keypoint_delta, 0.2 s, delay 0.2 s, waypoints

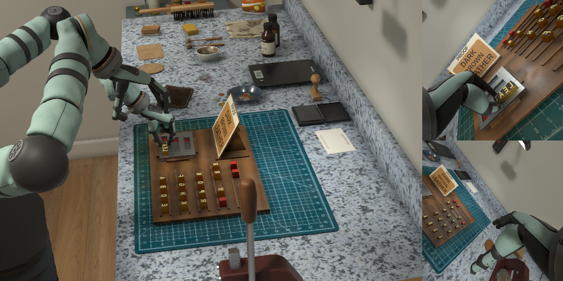R -181 625 1248, 0 100 0, 96 0 27, 81, tips 13 -10 103, 18 89 104, 3 90 105. L -182 910 1625, 2 100 1, -99 2 -10, 5, tips 12 -27 104, 13 -50 105, 6 -38 53. Base. Camera 952, -3 49 87, 100 6 0

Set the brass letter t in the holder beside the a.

R500501499500499500500499500 L500501500504499500495499499t501487495i502512495m500500500 B500501500
